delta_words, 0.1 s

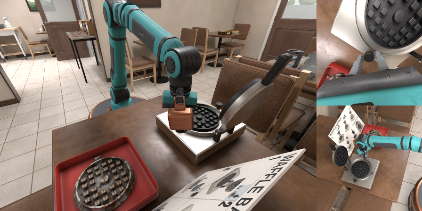R 67 348 426, 0 100 1, 99 0 -15, 37. Camera 1200, -1 54 84, 100 2 0

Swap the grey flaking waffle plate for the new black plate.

R left 1 ccw 29
